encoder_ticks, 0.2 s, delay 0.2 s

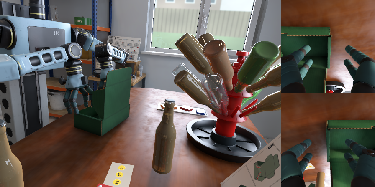R joints 64 38 -74 126 -121 99 170, 399 -89 850, 24 0 -97, -2 100 -1, 74, tips 18 -44 131, 19 46 131, -19 47 131, -19 -47 132. L joints 58 46 -68 131 -122 100 168, 393 128 851, 24 1 -97, -2 100 0, 76, tips 18 46 132, 19 -47 131, -19 -46 131, -19 47 131. Torso joints 621. Base. Camera 907 -622 1136, -41 87 -29, 89 44 7
2779,2484,1204,3484,673,3175,3978,74,18,-44,131,19,46,131,-19,47,131,-19,-47,132,2712,2569,1275,3541,662,3188,3955,76,18,46,132,19,-47,131,-19,-46,131,-19,47,131,621,0,0,2048

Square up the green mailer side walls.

2746,2477,1168,3431,616,3120,3953,40,19,-25,131,19,27,131,-19,30,131,-19,-30,132,2676,2570,1242,3489,600,3126,3922,45,18,29,132,19,-30,132,-19,-28,131,-19,29,131,621,0,0,2048
